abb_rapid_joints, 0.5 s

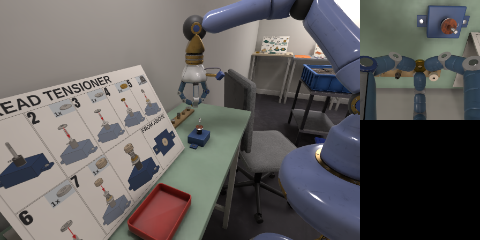R joints 72 47 74 97 -47 74 -30, 486 -188 111, -1 1 -100, 74 67 0, 15, tips 0 -16 132, 14 8 132, -13 7 132. Torso joints 507. Base. Camera 438 436 357, 14 -89 -44, -99 -15 -1
MoveAbsJ [71.8,47.3,74.1,96.6,-47.0,74.3,-30.3], vmax, fine, tool0;
g_MoveTo 15.3;
Set_thumb [0.0,-15.8,131.7];
Set_index [13.7,7.9,132.0];
Set_middle [-13.5,7.4,132.0];
Set_torso [507.4];
Set_base [0.0,0.0,0.0];

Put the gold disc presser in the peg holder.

MoveAbsJ [65.6,58.5,66.3,74.5,-52.8,79.4,-44.0], vmax, fine, tool0;
g_MoveTo 0.5;
Set_thumb [0.0,-12.0,129.0];
Set_index [7.7,4.8,128.0];
Set_middle [-7.5,4.4,128.0];
Set_base [0.1,-0.2,0.0];
